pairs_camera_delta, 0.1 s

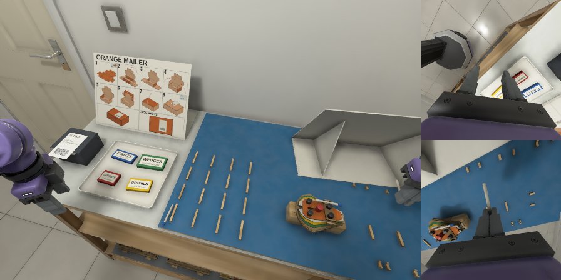R 500 150 532, 0 69 73, 93 26 -25, 6. L -378 150 520, 0 69 72, -31 -68 66, 50. Base. Camera 624, 0 -69 -72

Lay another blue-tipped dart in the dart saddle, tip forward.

R: position x=-36 y=+8 z=-7 rotation rx=-0.1 ry=-19.2 rz=-20.0 grip=-5 | L: position x=+0 y=+0 z=+0 | base forward=+0 left=+0 turn_left=+0.0
